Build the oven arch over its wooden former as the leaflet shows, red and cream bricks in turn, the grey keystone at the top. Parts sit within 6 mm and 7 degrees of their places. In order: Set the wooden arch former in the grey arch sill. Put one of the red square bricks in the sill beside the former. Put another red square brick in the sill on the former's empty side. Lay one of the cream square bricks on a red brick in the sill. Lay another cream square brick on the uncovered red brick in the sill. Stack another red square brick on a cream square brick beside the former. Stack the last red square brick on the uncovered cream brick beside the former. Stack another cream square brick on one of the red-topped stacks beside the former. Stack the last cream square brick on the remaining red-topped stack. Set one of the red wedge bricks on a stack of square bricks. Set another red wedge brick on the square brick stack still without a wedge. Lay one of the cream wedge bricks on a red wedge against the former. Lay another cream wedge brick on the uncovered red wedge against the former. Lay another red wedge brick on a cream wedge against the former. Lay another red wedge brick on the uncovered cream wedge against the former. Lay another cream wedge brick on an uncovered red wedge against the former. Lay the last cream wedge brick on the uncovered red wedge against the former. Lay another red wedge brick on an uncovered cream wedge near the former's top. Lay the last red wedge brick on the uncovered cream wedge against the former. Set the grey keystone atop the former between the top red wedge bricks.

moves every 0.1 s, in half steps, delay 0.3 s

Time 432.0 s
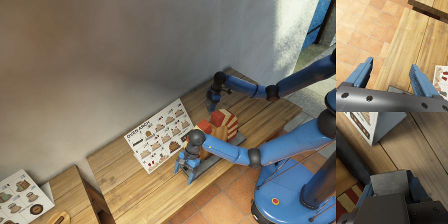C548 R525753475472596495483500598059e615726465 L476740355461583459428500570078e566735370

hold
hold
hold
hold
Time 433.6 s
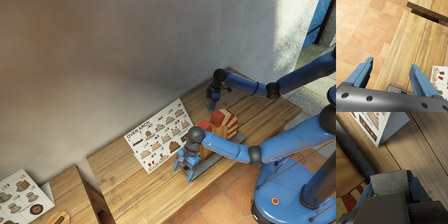C548 R525743474472596495482500598059e614718465 L477731355461583459428500570078e566727370

R500456500e500458500 L500458500e500458500
R502454500e498458500 L502458500e500460500
R502454498e498460500 L504460498e500462500
R502458498e500460500 L502462498e502462500
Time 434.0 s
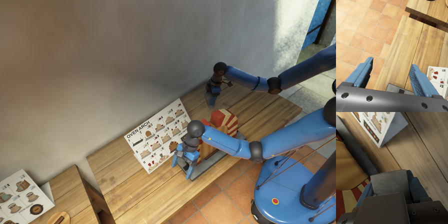C548 R525733474472596495483500598059e614709465 L476721355461583459428500570078e565717371

R502462500e502460500 L502464500e502462500
R502468500e504464500 L502472500e506464499
R502482500 L502486500
hold
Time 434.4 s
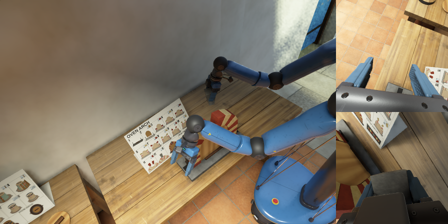C548 R525725474472596495482500598059e614700465 L476713355461583459428500570078e565709371

hold
hold
hold
R500478478498498502500
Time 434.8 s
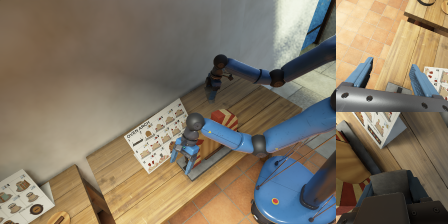C548 R525723474472596495483500598059e614698465 L477712355461583459428500570078e566706370

R495460452496496502500
R488432431491490507500
R483410419485482510500
R482396411487474512500
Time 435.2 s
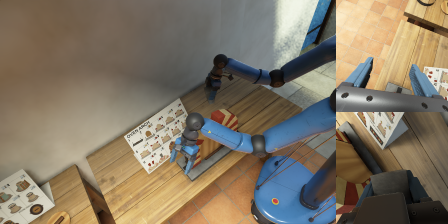C548 R524719469471596493481502598059e613697463 L476711356461583459428500570078e566706370

R484398409491468511500
R490422396501466506500
R495454384510468499500
R497484384514476496500
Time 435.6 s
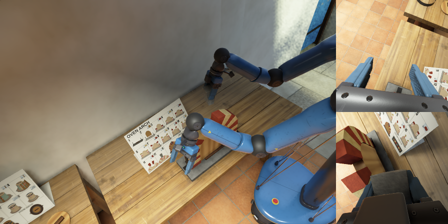C548 R520699450467592479463508592059e607689459 L476711355461583459428500570078e566706370

R498504396514484496500
R501512423510490497500
R503510453506494497500
R502504482
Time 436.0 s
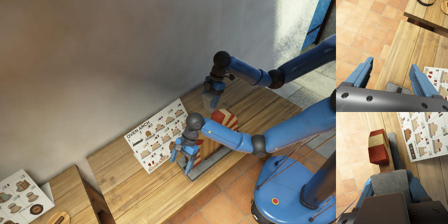C548 R520695426473594481446501584059e603682445 L476711355461583459428500570078e566706370

hold
hold
hold
R502514498 L502498498
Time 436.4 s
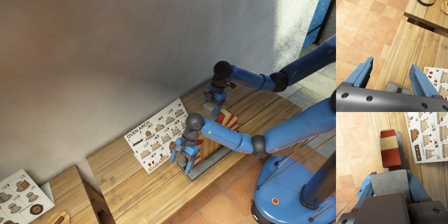C548 R520698419475595483444500583059e603681441 L476711355461583459428500570078e566706370

R502532498
R502542500
R502540502
R502542502498500498500
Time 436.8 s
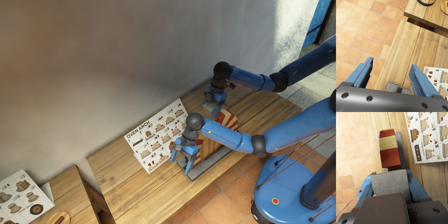C548 R520702419475595483444500583059e604683441 L476711355461583459428500570078e566706370

R502540500
R502532500
R504524500
R504518500
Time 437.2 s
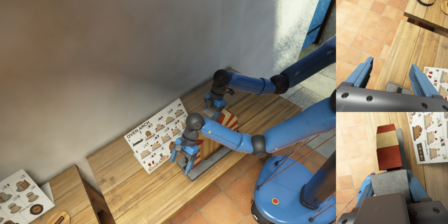C548 R519712419475595482444501583059e606687442 L476711355461583459428500570078e566706370

R502512500
R502506500
R502506500500500500519
hold
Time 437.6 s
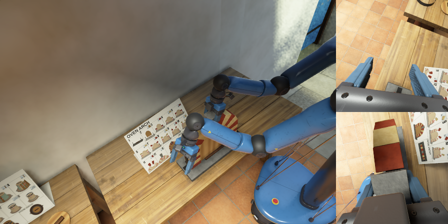C548 R519717419475595482444501583059e608689442 L476711355461583459428500570078e566706370

R502504500
hold
hold
hold
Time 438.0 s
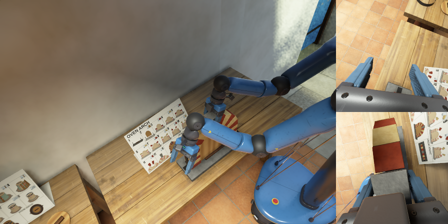C548 R520718419475595482444501583079e608690442 L477711355461583459428500570078e566706370

hold
hold
hold
R504478502
R506458503
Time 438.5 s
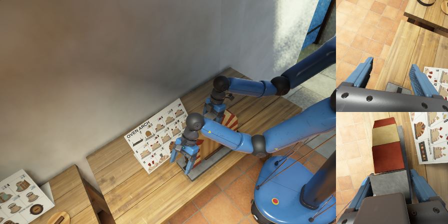C548 R520718419475595482444501583078e608690442 L477711355461583459428500570078e566706370

R507444505
R509436505
R507426505499500506500
R504420504498500516500
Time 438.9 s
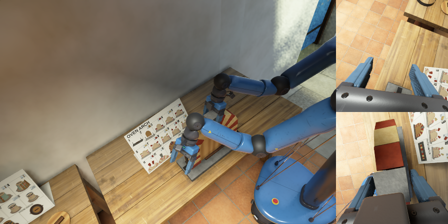C548 R520712420475595482444501583078e607688442 L477711355461583459428500570078e566706370

R496406500494498537500
R490392497490498553500
R490396497490500555500
R490408497491500547500
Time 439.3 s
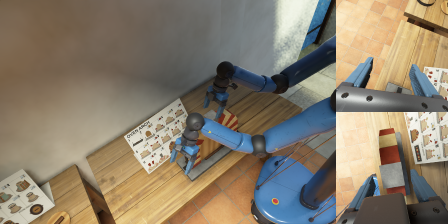C548 R521695421466592481444497583078e607688442 L477711355461583459428500570078e566706370

R492432497493500531500
R494458499496500515500
R496480498
hold
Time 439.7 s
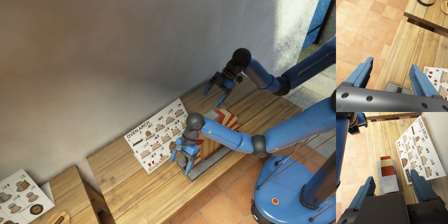C548 R519674420435572474448482583078e609692443 L477711355461583459428500570078e566706370

hold
hold
hold
hold
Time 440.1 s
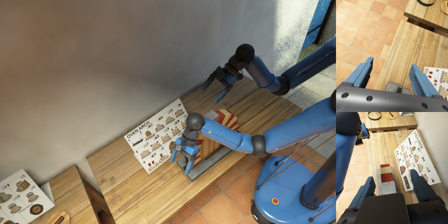C548 R518670420433569474448481584078e609691443 L476711355461583459428500570078e566706370

hold
R500500502
hold
hold
hold
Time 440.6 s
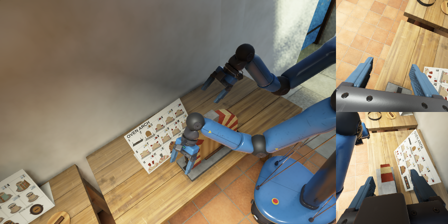C548 R518670420433569473448481584078e609691443 L477711355461583459428500570078e566706370

hold
hold
hold
hold
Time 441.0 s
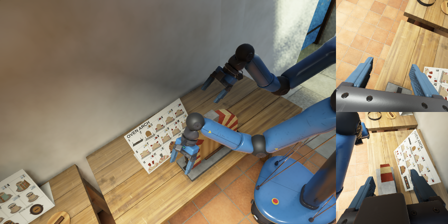C548 R518670420433569473448481584078e609691443 L477711355461583459428500570078e566706370

hold
hold
hold
hold
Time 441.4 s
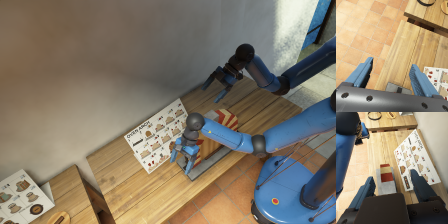C548 R518670420433569473448481584078e609691443 L477711355461583459428500570078e566706370

done
